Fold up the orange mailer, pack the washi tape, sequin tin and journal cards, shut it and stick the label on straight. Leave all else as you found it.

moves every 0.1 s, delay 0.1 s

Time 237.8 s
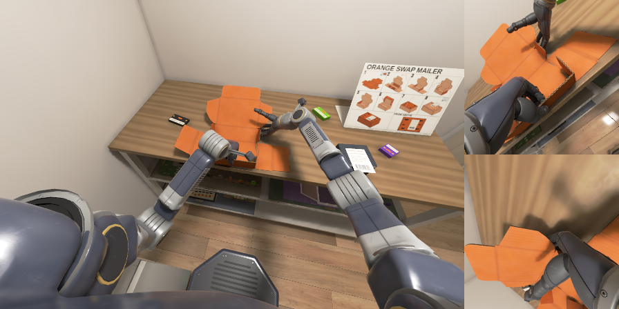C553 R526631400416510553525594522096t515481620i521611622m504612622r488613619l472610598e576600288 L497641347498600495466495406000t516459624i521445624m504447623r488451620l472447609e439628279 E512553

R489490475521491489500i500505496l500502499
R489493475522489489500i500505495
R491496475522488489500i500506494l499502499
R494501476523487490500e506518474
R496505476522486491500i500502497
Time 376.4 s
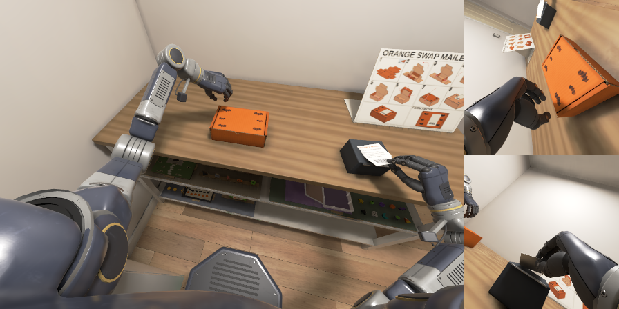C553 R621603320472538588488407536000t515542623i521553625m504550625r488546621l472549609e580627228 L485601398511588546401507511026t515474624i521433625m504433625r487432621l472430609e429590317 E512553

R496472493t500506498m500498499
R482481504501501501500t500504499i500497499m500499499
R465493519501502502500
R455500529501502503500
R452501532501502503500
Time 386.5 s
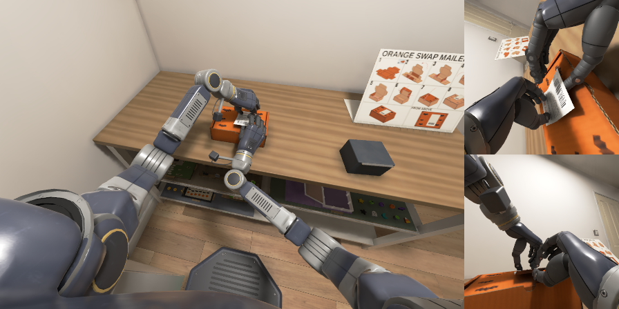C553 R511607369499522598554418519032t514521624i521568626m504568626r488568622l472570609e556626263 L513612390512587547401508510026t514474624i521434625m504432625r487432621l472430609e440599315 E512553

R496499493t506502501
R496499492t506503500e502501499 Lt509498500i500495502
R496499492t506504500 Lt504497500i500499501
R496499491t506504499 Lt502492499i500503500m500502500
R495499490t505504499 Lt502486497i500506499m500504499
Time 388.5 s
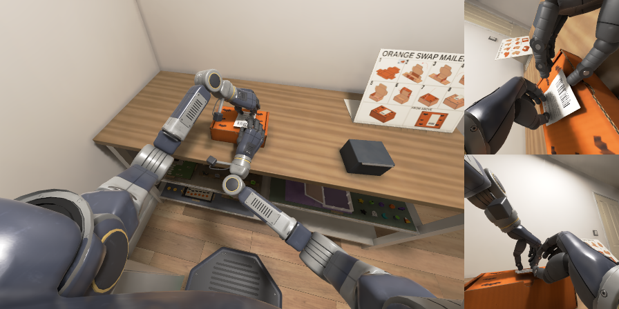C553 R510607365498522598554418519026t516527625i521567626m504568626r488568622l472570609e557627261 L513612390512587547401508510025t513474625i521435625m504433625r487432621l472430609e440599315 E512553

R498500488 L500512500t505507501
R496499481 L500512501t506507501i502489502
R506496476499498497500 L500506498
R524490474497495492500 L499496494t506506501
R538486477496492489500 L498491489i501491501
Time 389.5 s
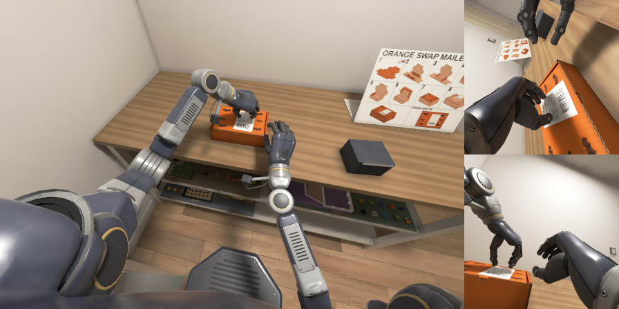C553 R531601349488533593526410535026t516527625i521567626m504568625r488568622l472570609e547632220 L511609382510588546401507510029t516476625i521431626m504433625r487432621l472430609e437601313 E512553

R509499499498498498500
R508498498499498498500 L500501499t499499500
R508497497500498497500 L500501498
R508498496500498496500e485498497
R508498497499497497500e474497499 L500501499
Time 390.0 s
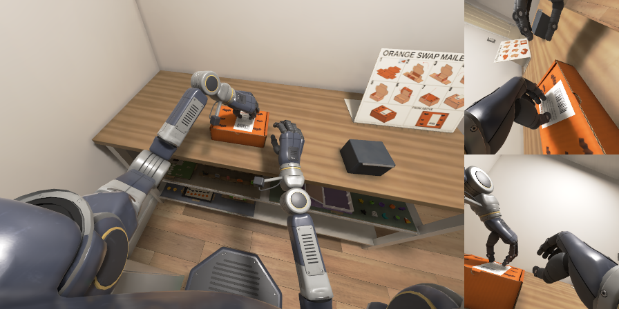C553 R535600348486536592519410538026t516527625i521567626m504568625r488568622l472570609e543631218 L511611381510588546401506510026t515474625i521433625m504433625r487432621l472430609e437602312 E512553

R509496500499498498500e474497504 L500501499
R508496500499498497500e486498506 L500502499
R509497499499498497500e497500505
R509498498499498497500 L500501498
R509498497499498497500 L500501498
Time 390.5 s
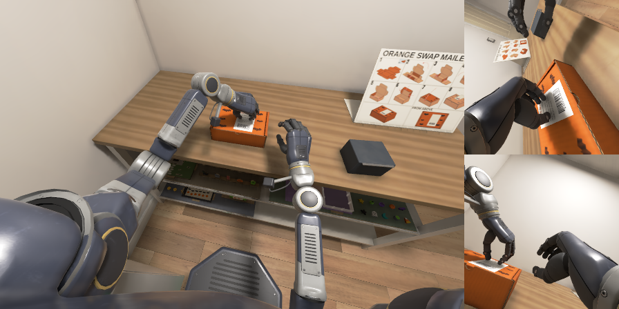C553 R539599348484539591512410541026t516527625i521567626m504568625r488568622l472570609e536631220 L511612381510588546401507510026t515474625i521433625m504433625r487432621l472430609e437603311 E512553

R510498497499498497500 L500502498
R525494497497494492500 L500505498
R544490495494489485500 L500509498
R541492494494490486500 L500510498
R519497497 Lt502501500
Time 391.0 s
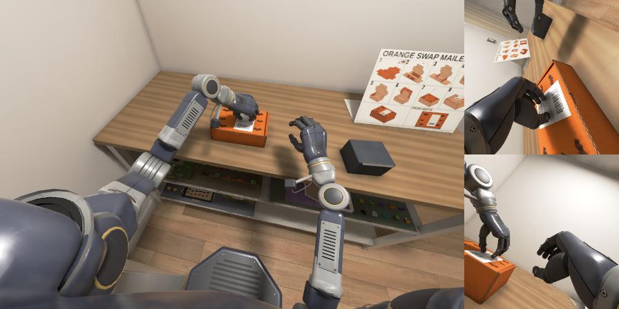C553 R553596347482548586492412547026t516527625i521567626m504568625r488568622l472570609e552633227 L511612381511588547401507510026t513473625i521433625m504433625r487432621l472430609e437604311 E512553

L499502497t503500500
L497492493
L496489484t503499500i501499501
L495491476e490506493
L496501478t500499500
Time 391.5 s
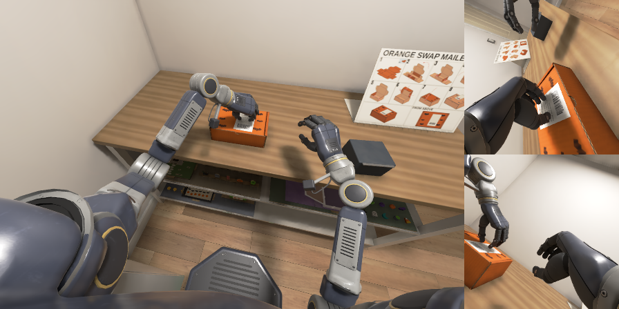C553 R555596346481550585489413548026t516527625i521567626m504568625r488568622l472570609e553633226 L510610376510588546401506510026t516474625i521432626m504433625r487432621l472430609e434605309 E512553

L498508488t499500500
L499512496
L499512498
L499509498
L499509499i500501500
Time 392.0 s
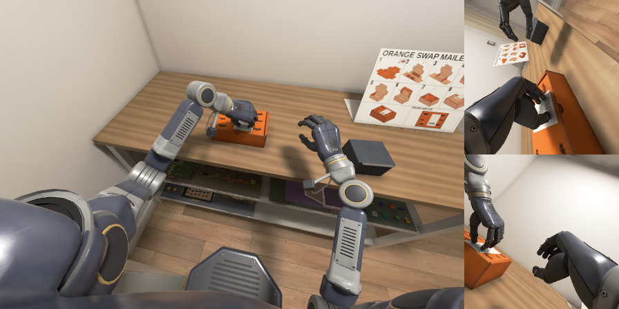C553 R555596346481550585489413548026t516527625i521567626m504568625r488568622l472570609e553633227 L509613372511588547401507510025t514473624i521432626m504433625r487432621l472430609e433608306 E512553

hold
Lt502501500i501501499
hold
Lt503501500
hold
hold
Lt504502501
Li502502501
Lt505502501
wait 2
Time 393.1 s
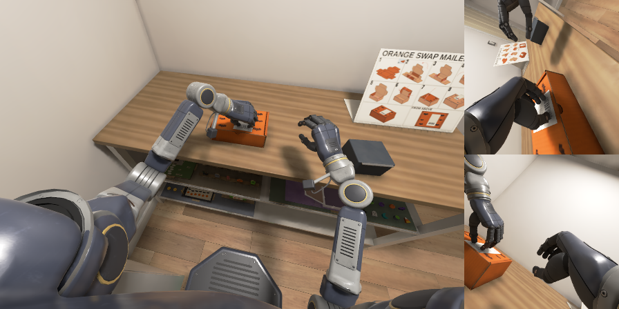C553 R555596346481550585489413548026t516527625i521567626m504568625r488568622l472570609e553633227 L509613372511588547401508510026t514474624i521433626m504433625r487432621l472430609e433608306 E512553

Rt499499500r500501500 L499496499t505503501i501499500m500498500r500498500l500499500
Rt499491500i500509500m500509500r500509500l500509500 L497483500t505513501i502490500m500490500r500490500l500490500
R499499499t500482500i500517500m500517500r500513500l500517500 L488473503t502521500i501480500m500482500r500486501l500482500
Rt500480500i500520500m500518500r500518500l500519499 L474473504t497519499i499480500m500481500r500481500l501483500
Rm500513499r500514499 L459477507t496511499
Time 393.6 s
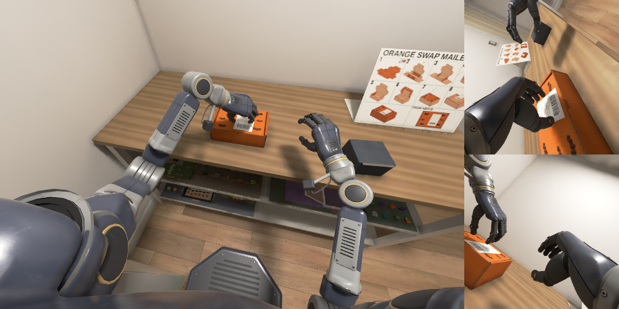C553 R555596346481550585489413548057t515511625i521583626m504583626r488581622l472586609e552633227 L503604373510588546401506510061t518492625i522415626m504416625r487418622l472412610e431604309 E512553

Ri500506499 L450480510l500496499
Rm500503500 L446482511
Rr500501500l501500500 L446482511
L447482510e477484501
L447482510
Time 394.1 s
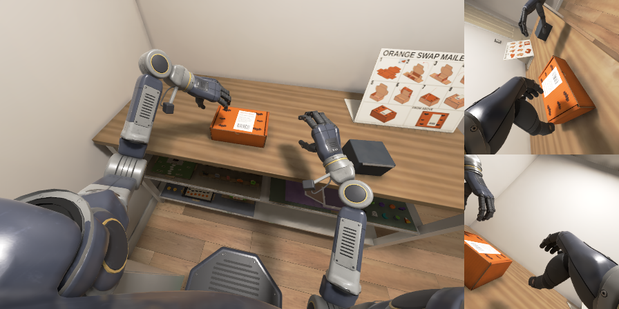C553 R555596346481550585489413548070t515504625i521589625m504590625r488590621l473591608e553633227 L475594379511588546401507510070t515496624i521411626m504411625r487410622l472409608e420598309 E512553

Rl500501500 L446482510
L450483509
L469489506
hold
hold
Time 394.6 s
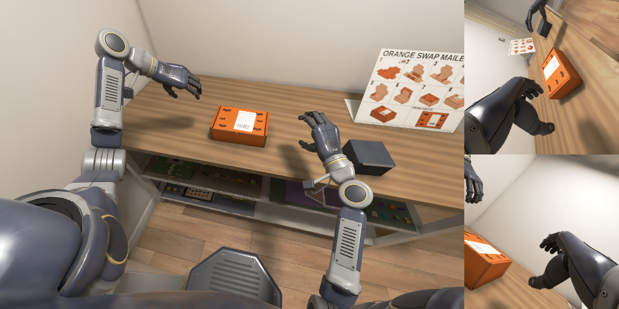C553 R555596346481550585489413548070t515504625i521589625m504590625r488590621l473592608e553633227 L455587383511588546401507510070t515496624i521411626m504411625r487410622l472409608e413592309 E512553

hold
hold
hold
R501499498 L501500499
hold
hold
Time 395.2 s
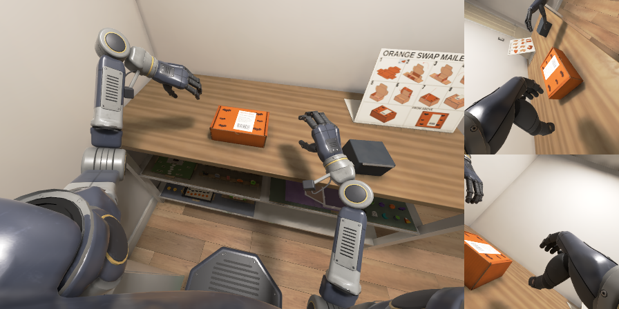C553 R555596346481550585489413548070t515504625i521589625m504590625r488590621l473592608e553633227 L455588383510588546401507510070t515496624i521411626m504411625r487410622l472409608e413592309 E512553

hold
hold
hold
hold
hold
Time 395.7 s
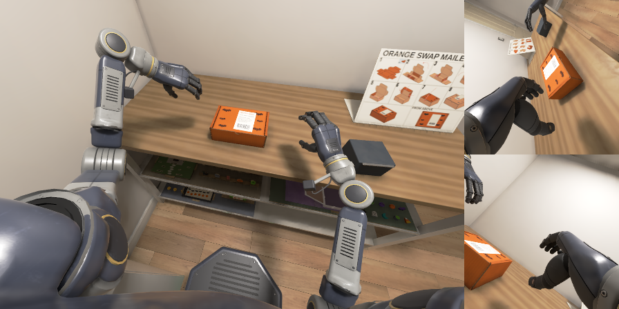C553 R555596346481550585489413548070t515504625i521589625m504590625r488590621l473592608e553633227 L455588383510588546401507510070t515496624i521411626m504411625r487410622l472409608e413592309 E512553

hold
hold
hold
hold
hold
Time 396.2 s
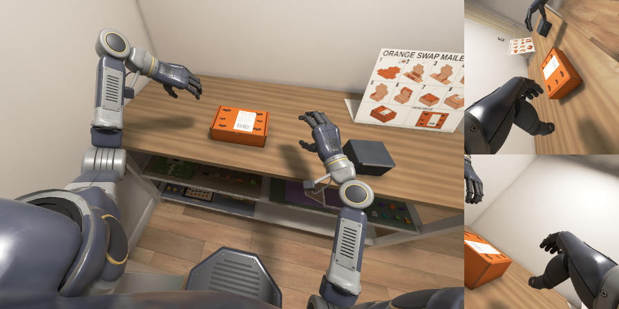C553 R555596346481550585489413548070t515504625i521589625m504590625r488590621l473592608e553633227 L455588383510588546401507510070t515496624i521411626m504411625r487410622l472409608e413592309 E512553

done
